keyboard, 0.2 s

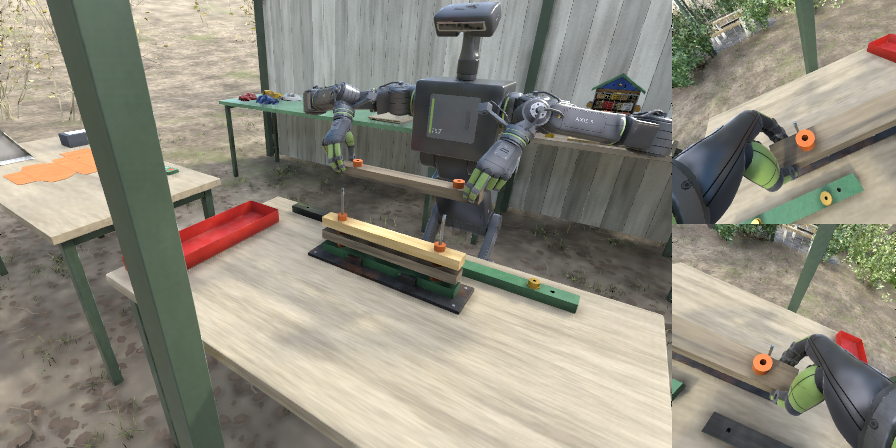R 33 353 1084, 26 95 -18, -59 1 -81, 38, tips 14 20 124, 22 72 125, 5 73 125, -10 43 56, -22 42 51. L 337 352 865, -25 95 19, 59 0 81, 38, tips 14 -19 124, 21 -72 125, 5 -72 125, -10 -43 56, -22 -42 51. Base. Camera 1399, 0 45 89, 100 0 0

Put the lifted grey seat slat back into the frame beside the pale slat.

R> a13 f1 s19 x15 L> a14 f1 s20 x15
